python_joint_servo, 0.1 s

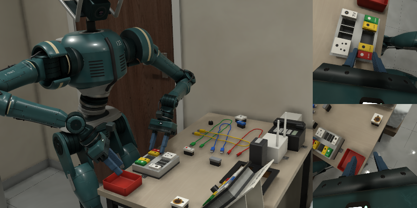R joints 89 72 -118 125 -116 32 13, 402 -205 127, 37 44 -82, 76 -65 -1, 50. L joints 17 51 -58 128 -131 57 -18, 289 80 49, 12 -55 -83, -98 -19 -1, 44. Torso joints 418. Base. Camera 1262 -824 691, -69 65 -32, 70 71 -6
right.servo_j([1.552, 1.251, -2.065, 2.188, -2.026, 0.558, 0.232])
right.gripper.move(0.050)
left.servo_j([0.305, 0.887, -1.019, 2.232, -2.282, 0.991, -0.307])
left.gripper.move(0.044)
torso.move(0.418)
base.move(0.000, 0.000, 0.000)

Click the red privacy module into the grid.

right.servo_j([1.553, 1.251, -2.065, 2.188, -2.025, 0.559, 0.232])
left.servo_j([0.316, 0.878, -1.022, 2.230, -2.280, 1.021, -0.297])
left.gripper.move(0.034)
